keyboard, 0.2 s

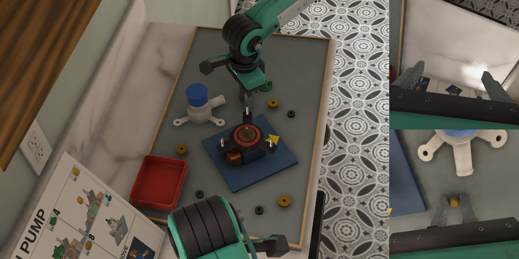R 30 954 838, 1 100 0, -43 1 90, 24. L -46 770 287, 0 100 0, -11 0 -99, 110. Base. Camera 980, -8 78 62, 99 10 0

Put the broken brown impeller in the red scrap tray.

R> r27 s1
